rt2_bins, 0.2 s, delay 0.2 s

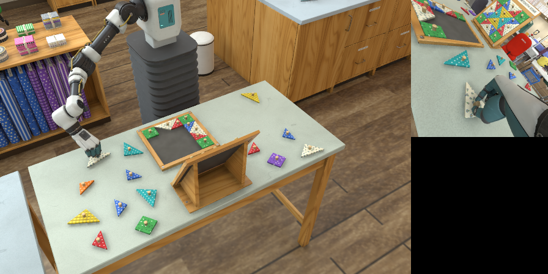R 419 -582 27, 0 0 -100, 86 50 0, 3, tips 15 32 124, 16 56 126, 7 44 73, -10 40 65, -21 39 59. Base. Camera 1671 -756 1182, -63 38 -68, 53 85 -2

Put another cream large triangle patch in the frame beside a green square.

0 130 135 146 128 128 114 255 128 128 128 128 128 128 128 128 127 128 128 127 128 128 128 128 128 128
